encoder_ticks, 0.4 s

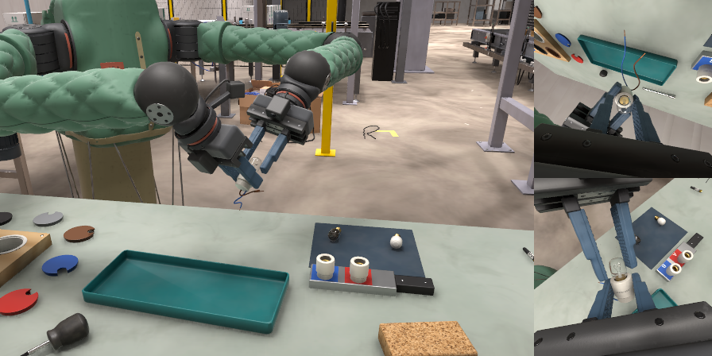R joints 84 34 -80 79 -67 70 -63, 926 -63 1011, -2 63 -77, 97 19 13, 29. L joints 88 33 -87 90 -73 42 -9, 916 -39 1034, 25 -75 -62, 86 46 -21, 31. Torso joints 620. Camera 1509 -431 1292, -76 53 -38, 58 82 -1
3009,2437,1143,2952,1290,2842,1333,29,3054,2429,1054,3067,1214,2526,1951,31,620

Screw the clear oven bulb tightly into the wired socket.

3010,2437,1144,2952,1291,2843,1333,0,3100,2429,988,3068,1263,2490,2498,31,620
